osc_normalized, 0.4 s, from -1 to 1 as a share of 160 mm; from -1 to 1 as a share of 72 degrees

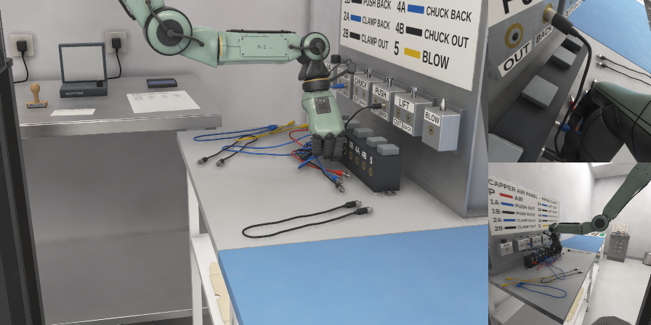R 669 -6 31, 12 33 -94, -5 -94 -34, 0, tips 21 45 127, 25 64 129, 8 52 83, -13 49 74. Base. Camera 220 -1326 477, 17 93 -32, 98 -18 -1

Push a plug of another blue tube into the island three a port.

[0.010, 0.005, 0.012, 0.000, 0.000, 0.000, 1.00, 0.002, 0.013, -0.002, 0.002, -0.013, 0.000, 0.001, 0.004, -0.025, 0.000, 0.007, -0.026, 0.000, 0.000, 0.000]
